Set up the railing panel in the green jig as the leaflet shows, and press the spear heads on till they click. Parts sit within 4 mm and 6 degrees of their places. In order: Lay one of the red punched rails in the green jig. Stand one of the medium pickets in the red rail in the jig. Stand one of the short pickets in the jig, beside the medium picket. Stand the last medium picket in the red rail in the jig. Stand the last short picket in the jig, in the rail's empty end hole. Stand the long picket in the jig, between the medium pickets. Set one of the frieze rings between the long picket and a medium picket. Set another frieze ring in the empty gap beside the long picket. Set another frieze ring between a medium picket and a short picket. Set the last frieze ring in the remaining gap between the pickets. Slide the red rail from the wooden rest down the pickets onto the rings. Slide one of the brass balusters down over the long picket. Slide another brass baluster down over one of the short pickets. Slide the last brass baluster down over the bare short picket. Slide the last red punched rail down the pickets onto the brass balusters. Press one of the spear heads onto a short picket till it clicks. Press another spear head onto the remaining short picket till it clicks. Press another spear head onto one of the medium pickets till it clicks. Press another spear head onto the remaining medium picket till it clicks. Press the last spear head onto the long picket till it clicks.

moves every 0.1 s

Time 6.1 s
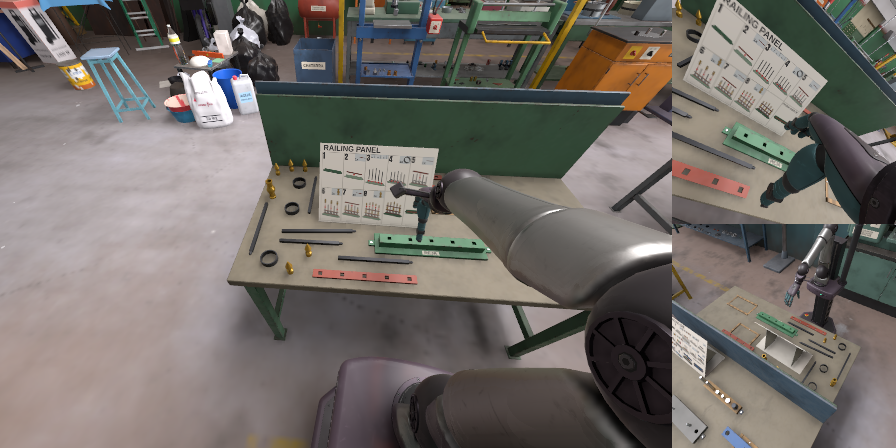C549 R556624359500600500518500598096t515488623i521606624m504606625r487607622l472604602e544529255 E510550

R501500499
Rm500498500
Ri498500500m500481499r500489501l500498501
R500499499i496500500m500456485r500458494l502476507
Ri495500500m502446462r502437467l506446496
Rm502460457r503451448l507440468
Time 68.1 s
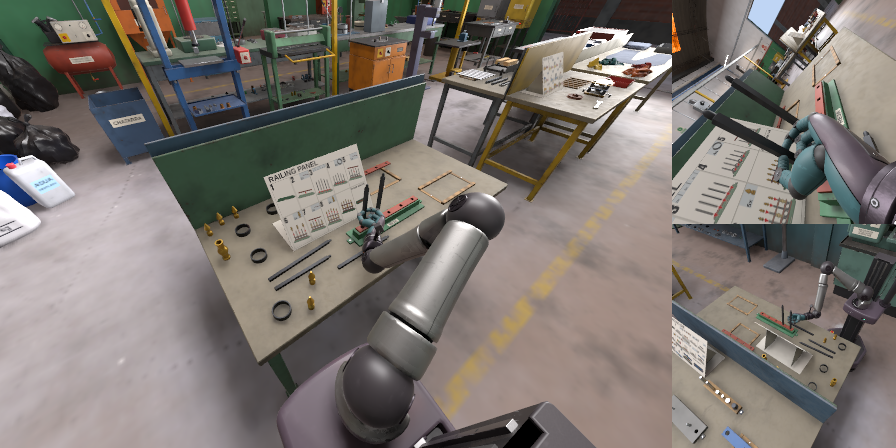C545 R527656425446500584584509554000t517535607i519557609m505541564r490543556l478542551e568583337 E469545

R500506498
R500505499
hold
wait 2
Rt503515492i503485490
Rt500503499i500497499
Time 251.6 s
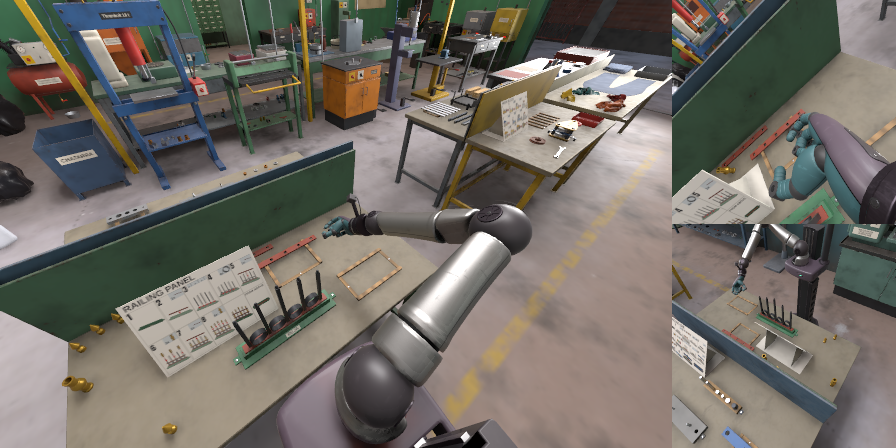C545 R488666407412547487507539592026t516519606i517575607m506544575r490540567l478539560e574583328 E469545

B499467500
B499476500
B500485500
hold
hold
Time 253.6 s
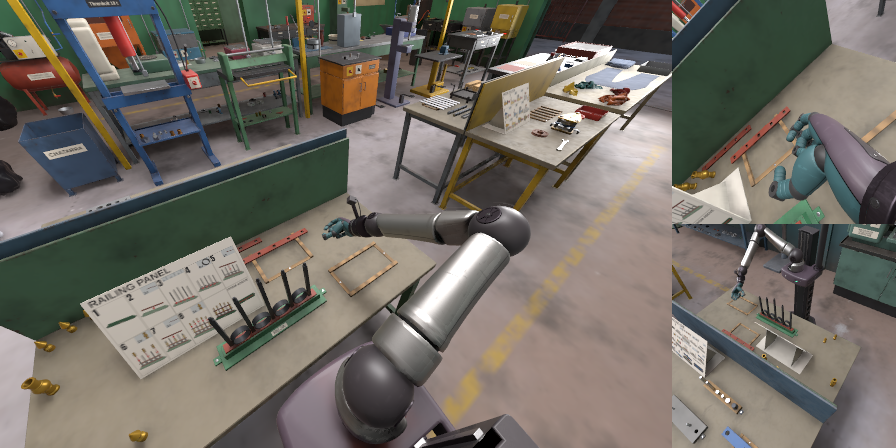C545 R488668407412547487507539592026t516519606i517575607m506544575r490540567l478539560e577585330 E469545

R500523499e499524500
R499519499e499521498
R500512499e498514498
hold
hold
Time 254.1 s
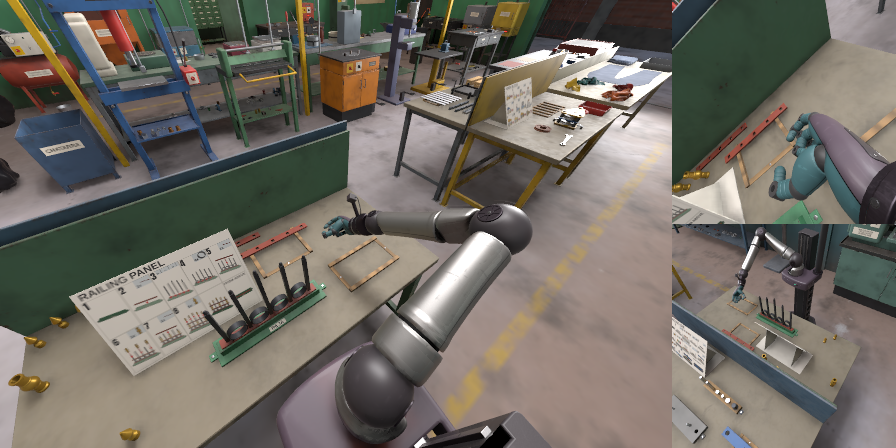C545 R488666407412547487507539592026t516519606i517575607m506544575r490540567l478539560e577583329 E469545

hold
hold
R496501500501499499500
R492503502502497498500
R484508506505494496500
R476512510507491494500
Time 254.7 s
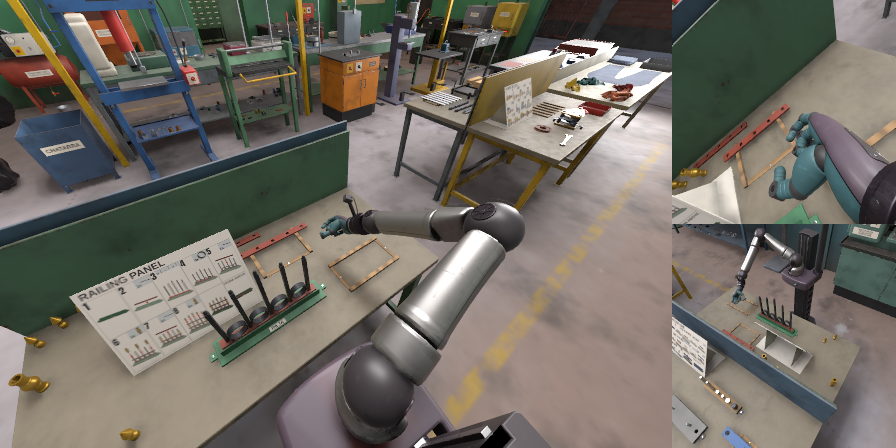C545 R485668408414550485504536593026t516519606i517575607m506544575r490540567l478539560e575584332 E469545

R465517515510487491500
R457522519512483488500
R448526522515481486500
R444528523516479485500
R440529524517478484500
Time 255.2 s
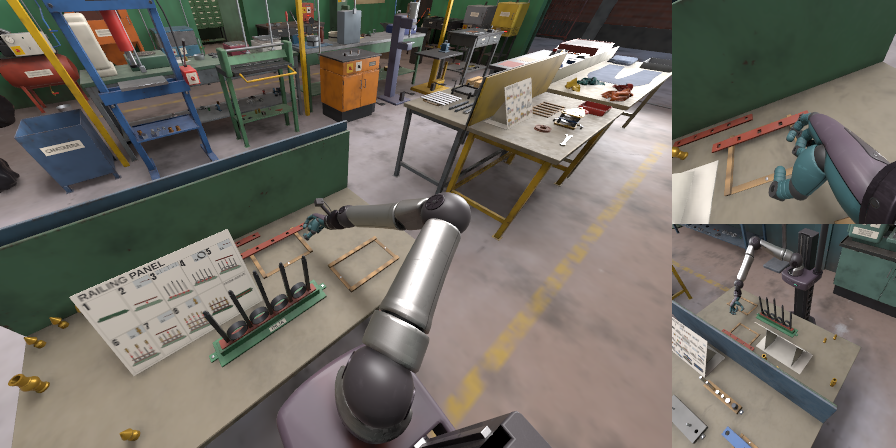C545 R466679417431568475484518597026t516519606i517575607m506544575r490540567l478539560e560590347 E469545

R440530524517478484500
R440530524518478484500
R440530523517478484500
R443528522517479484500
R447526520516480486500
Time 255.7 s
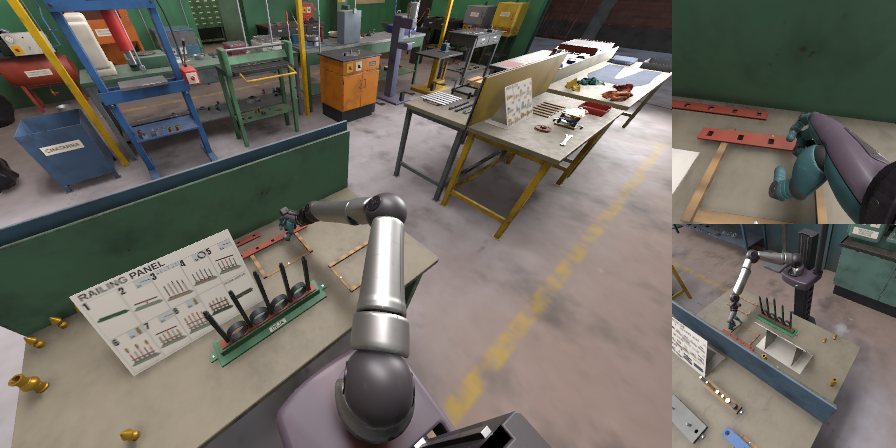C545 R442693427458587476454503589026t516519606i517575607m506544575r490540567l478539560e531600360 E469545

R456522517514484488500
R465519513511487490500
R475512509508491493500
R484508506505494496500
R492503503
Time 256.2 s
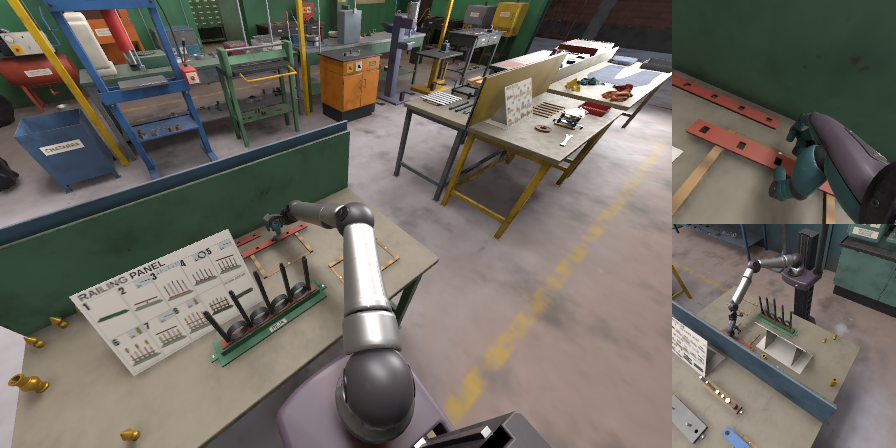C545 R430700433472594482440498580026t516519606i517575607m506544575r490540567l478539560e513609362 E469545

R497501501501499499500
hold
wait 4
R501499500
hold
hold
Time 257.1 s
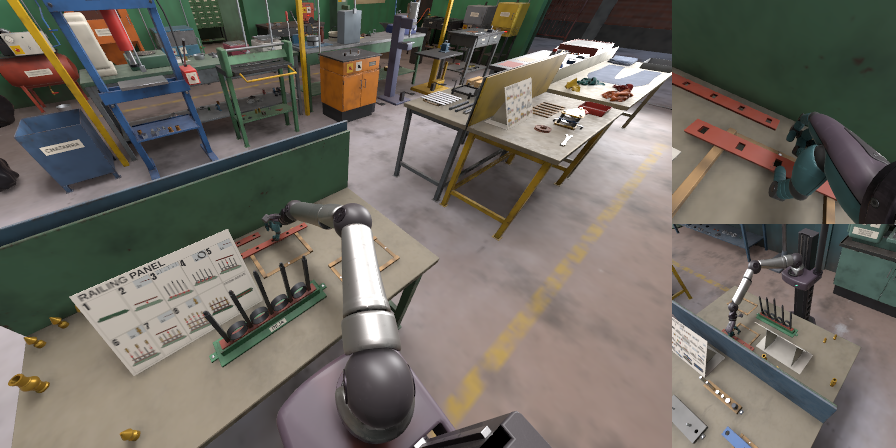C545 R429700433473595482440498580026t516519606i517575607m506544575r490540567l478539560e512610362 E469545

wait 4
R501503499
R501508499
R501516498
R501522498
R501525498
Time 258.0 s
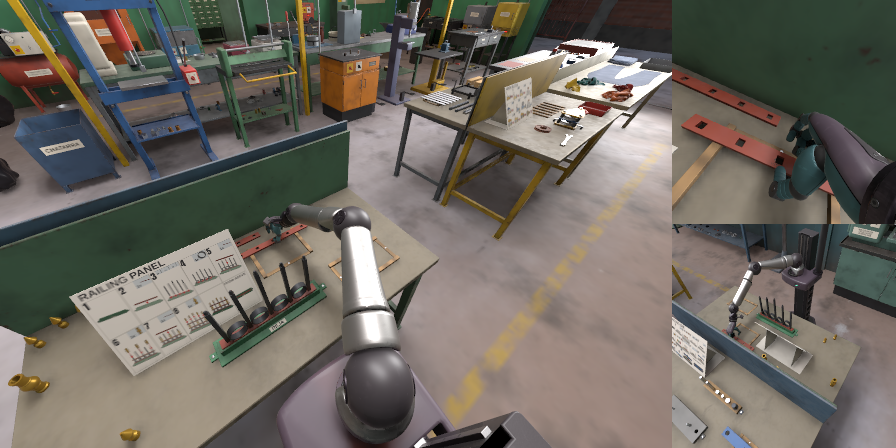C545 R429705433473594482440498580026t516519606i517575607m506544575r490540567l478539560e511614363 E469545

R501523499
R500517499
R500511498
R500504499
hold
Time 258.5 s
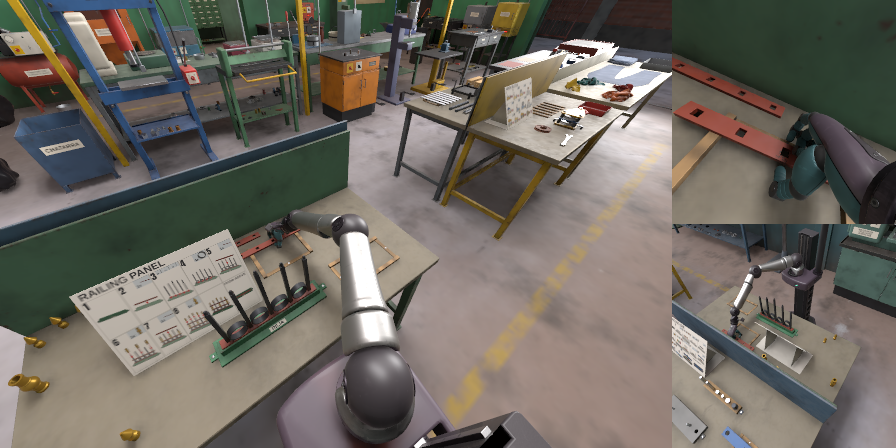C545 R429712433473595482440498580026t516519606i517575607m506544575r490540567l478539560e511620363 E469545

hold
hold
Rt501505500i500495500
hold
Ri500495500
Ri501495500
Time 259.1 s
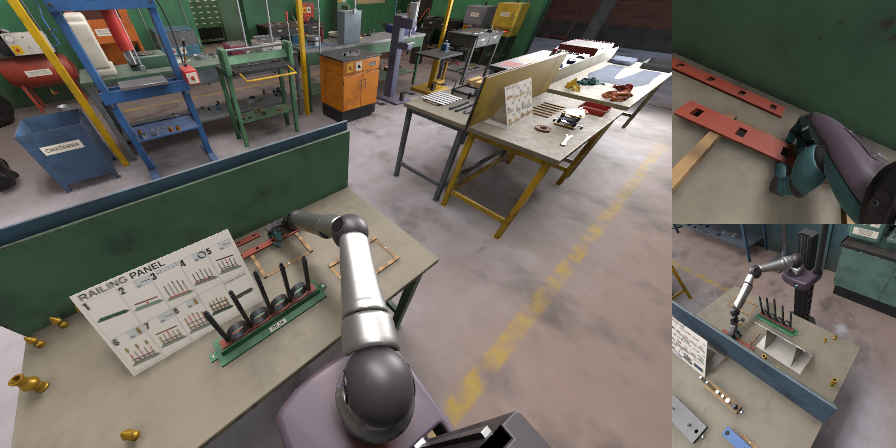C545 R429712433473595482440498580019t517523606i517570607m506544575r490540567l478539560e511620363 E469545

hold
Rt500502500i501495500
Rt500503500i500501500
Rt500503500
Rt500502499i500496499m500500499r500500499
Rt501508496i502487495m500500497r500500497l500500498
Rt501515493i503482491l501500497
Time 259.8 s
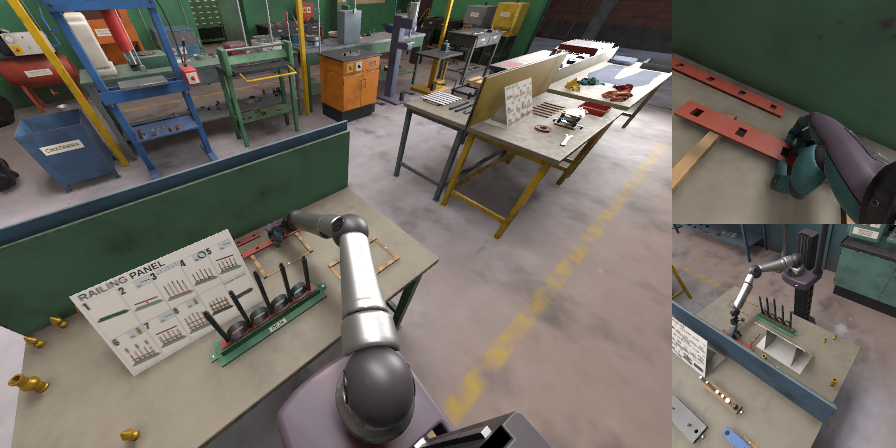C545 R429712433473595482440498580014t517526606i517567608m506544573r490540565l478539559e511620363 E469545

Rt502518493i504481490m500500497r500500497
Ri504481490m500500497r500500497l501501497
Rt501519492m500500497r500500497
Rm500500497r500500497l500500498
Rm500500497r500500497l500500498
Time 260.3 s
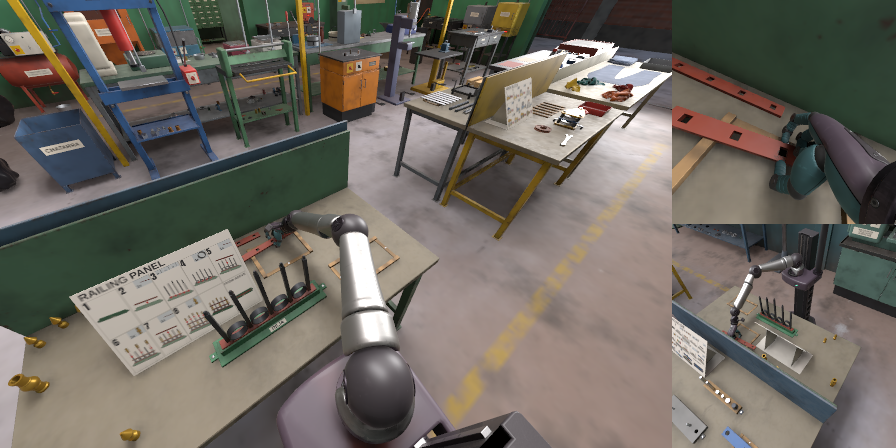C545 R429712433473595482440498580014t519526607i525566608m506544568r490540561l479540555e510620363 E469545

hold
Rt501519491m500500497r500501497l500501498
R501497499t501522489i497478487m500500497l500501498
R501492499t502523488i497478486
R501483500m500501498r500501499l500501499
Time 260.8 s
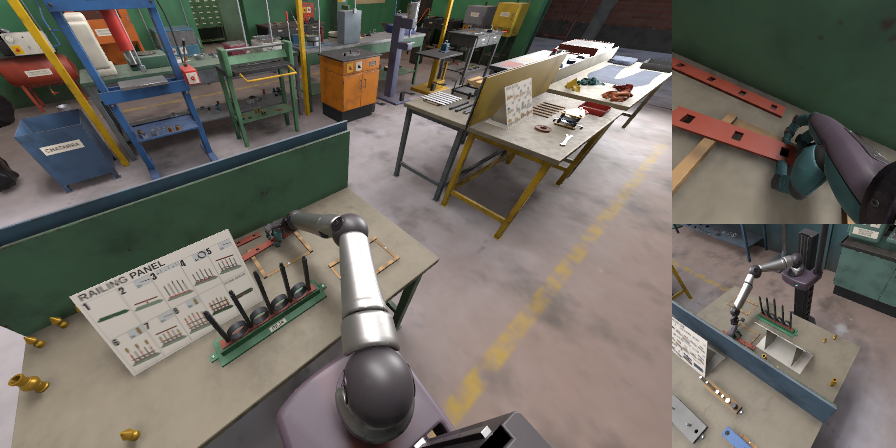C545 R430712432473595482440498580013t516527607i521566609m506544564r490541557l478541552e511619363 E469545

R501472500t505523488i502477485l500501499
R501467500r499501499
R501470499r499501499
R501479500
R501488500500500501500
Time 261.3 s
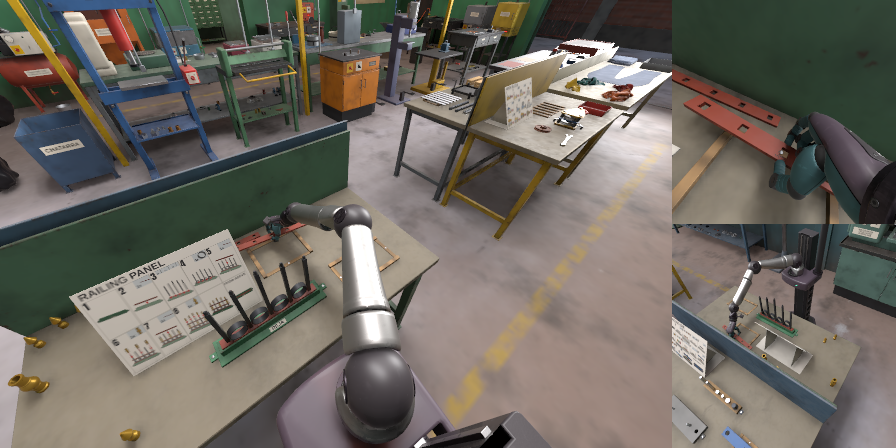C545 R430702433473595482440498580014t519526607i517566608m506545563r490542556l478542551e512611362 E469545

hold
hold
R500497499
hold
hold
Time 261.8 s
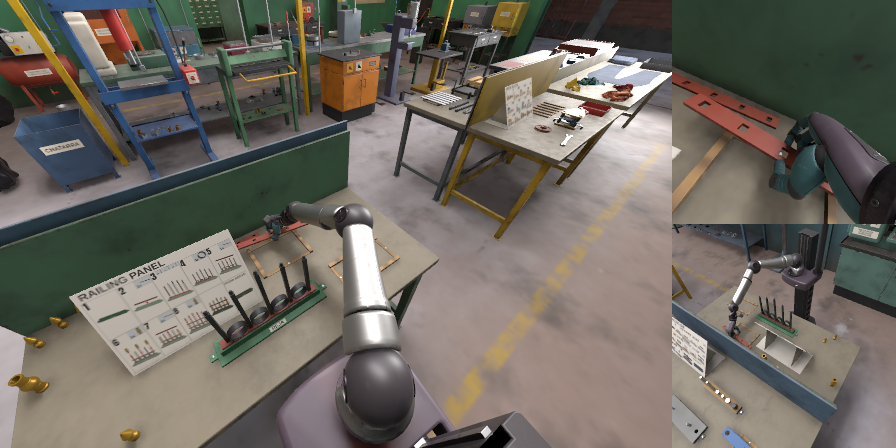C545 R430701433472594482440498580014t519526607i517566608m506545563r490542556l478542551e513610362 E469545

Rt501523487i505478486m499495501r500501500
hold
hold
hold
hold
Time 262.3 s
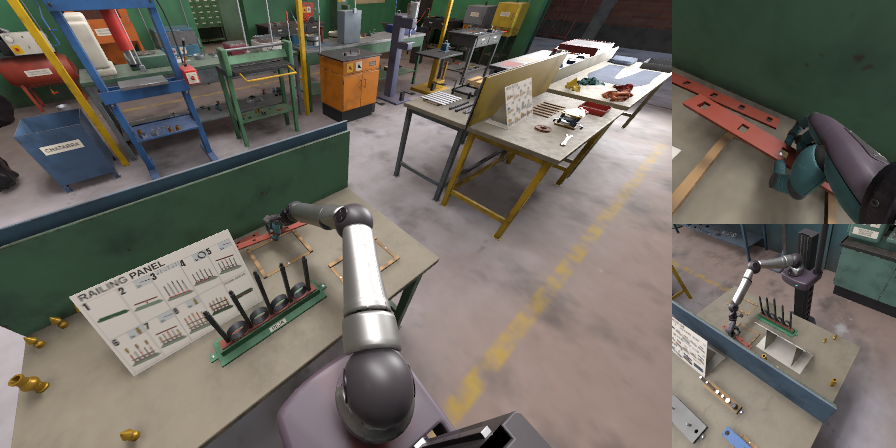C545 R430701433472594482440498580012t519526607i517566608m505540564r490543556l478542551e513610362 E469545

hold
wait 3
R501493498
R501488498
R502478496500501502500
R502469495500501503500
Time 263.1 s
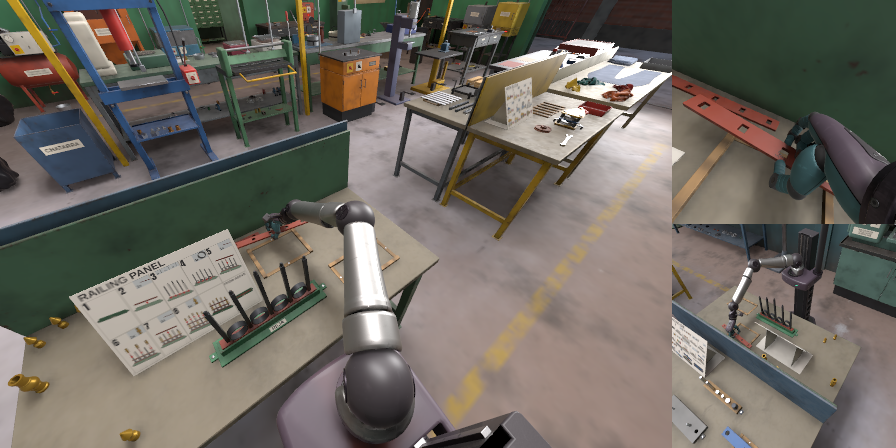C545 R430697432471594482440497580012t519526607i517566608m505540564r490543556l478542551e514608362 E469545

R503456492499501505500
R504446490499500505500
R505437487499500506500
R506432484500500507500e528461489
R507430481500500507500
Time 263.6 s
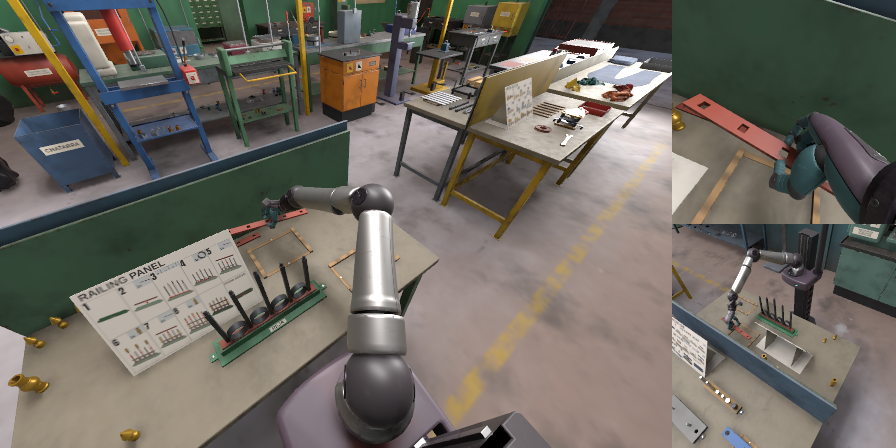C545 R431673427463591482441492581012t519527607i517566608m505540564r490543556l478542551e522593359 E469545

R508430479500500507500
R509432475500499507500
R509435471501498506500
R508438465501498504500
R508440461501498503500
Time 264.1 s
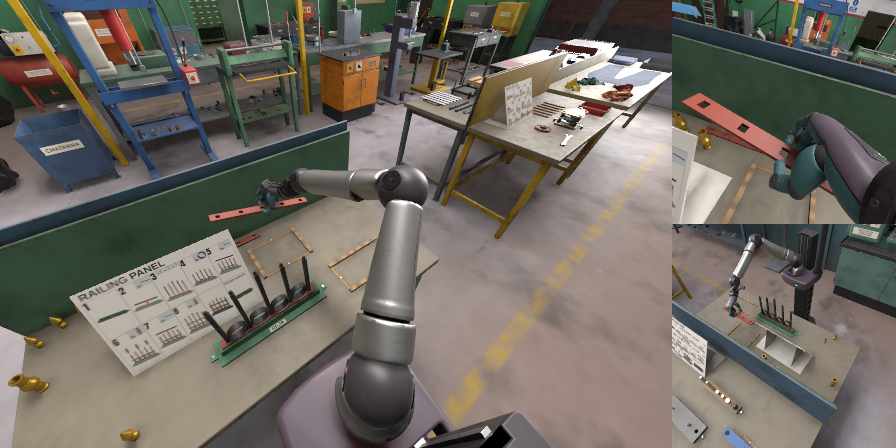C545 R434646416456588483441486580012t519526607i517566608m505540564r490543556l478542551e535575349 E469545

R507445454501498501500
R508450450501497499500
R507456444501497497500
R506462440501497495500
R505470436501497493500
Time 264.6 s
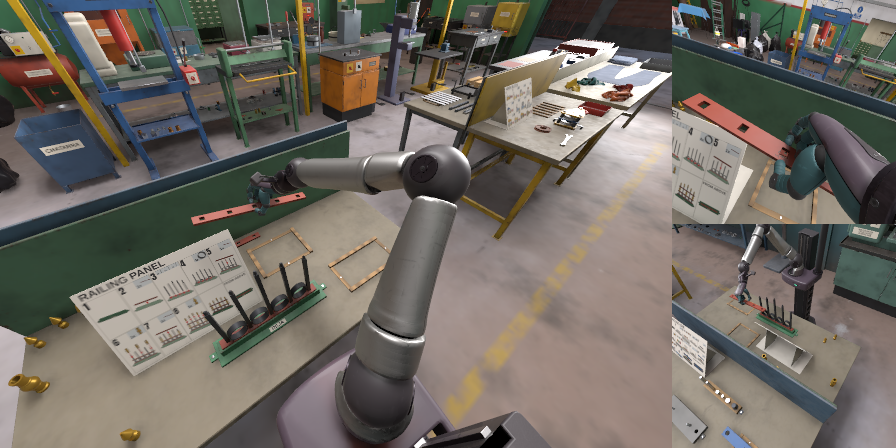C545 R437627393459589483438486577012t519526607i517566608m505540564r490543556l478542551e540555332 E469545

R506477434501497491500
R507485432501497489500
R508493431501497487500
R509501432500497486500
R511509435500497486500
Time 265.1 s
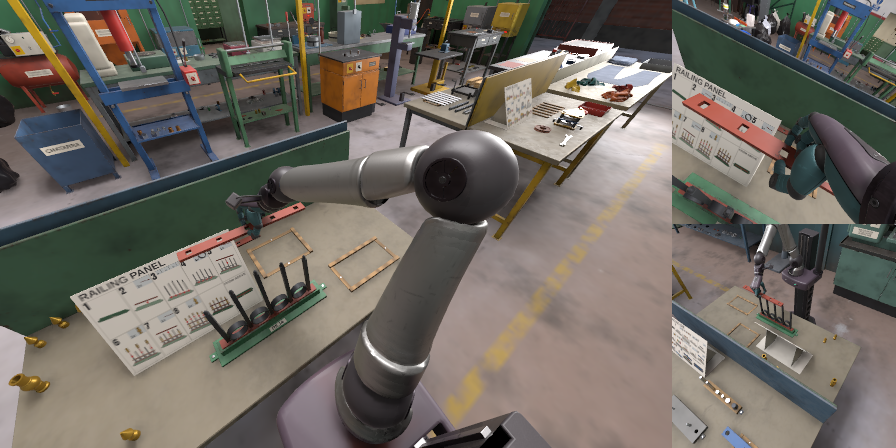C545 R440623365475595483433496574012t519527607i517566608m505540564r490543556l478542551e535538306 E469545

R513516442500498487500
R513521451500499489500
R512522463500499491500
R510522473500499493500
R507519484
